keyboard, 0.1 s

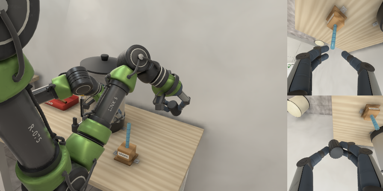R 137 379 681, 36 82 44, -91 21 35, 24, tips 0 -22 145, 12 19 146, -12 20 145. L -49 508 805, 63 77 7, -15 3 99, 32, tips 0 25 146, 12 -24 147, -12 -24 146. Base. Camera 724, 4 46 89, 100 -10 0

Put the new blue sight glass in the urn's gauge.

R> x15 L> d1 s1
